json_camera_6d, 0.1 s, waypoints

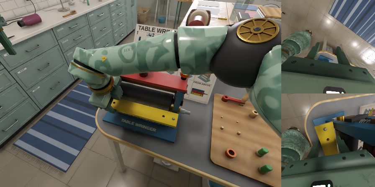R -91 34 494, 11 47 88, 32 -85 41, 52. L -414 -113 410, -1 71 71, 7 -71 70, 54. Base. Head 7 45. Camera 499, 0 -70 -71
{"right": {"position": [-0.091, 0.034, 0.494], "rotation": [-0.941, -0.231, 0.246, 0.317, -0.854, 0.413], "gripper": 0.052}, "left": {"position": [-0.414, -0.113, 0.410], "rotation": [-0.998, -0.054, 0.041, 0.067, -0.707, 0.704], "gripper": 0.054}, "base": [0.000, 0.000, 0.000], "head": [0.117, 0.791]}

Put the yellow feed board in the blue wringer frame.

{"right": {"position": [-0.091, 0.034, 0.494], "rotation": [-0.941, -0.229, 0.249, 0.316, -0.857, 0.406], "gripper": 0.061}, "left": {"position": [-0.414, -0.113, 0.410], "rotation": [-0.998, -0.057, 0.039, 0.068, -0.707, 0.704], "gripper": 0.054}, "base": [0.000, 0.000, -0.001], "head": [0.131, 0.795]}
